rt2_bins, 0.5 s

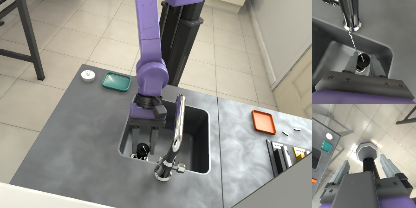R 424 4 1114, 0 0 -100, 0 -100 0, 94. L 487 537 796, 31 48 -82, 84 -55 0, 38. Camera 727 750 1338, -50 -45 -74, -79 58 19

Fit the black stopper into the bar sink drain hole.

0 128 128 128 128 128 128 0 124 127 72 127 129 84 165
